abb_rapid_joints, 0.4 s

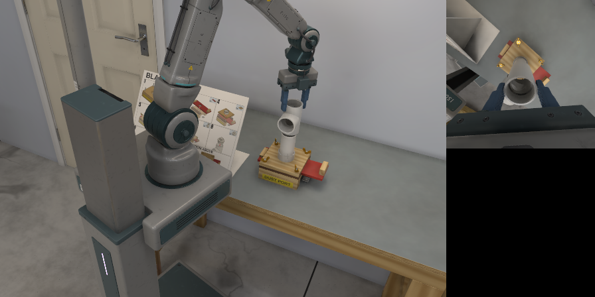R joints 9 16 -10 116 4 49 -80, 463 -126 275, -1 0 -100, 86 -51 -1, 57. Torso joints 597. Base. Camera -551 -699 944, 61 52 -59, 66 -75 2
MoveAbsJ [8.6,15.7,-10.1,116.2,3.6,48.8,-80.3], vmax, fine, tool0;
g_MoveTo 56.9;
Set_torso [597.0];
Set_base [0.0,0.0,0.0];

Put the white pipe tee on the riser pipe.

MoveAbsJ [8.8,16.5,-10.0,117.2,3.8,47.1,-80.6], vmax, fine, tool0;
g_MoveTo 45.7;
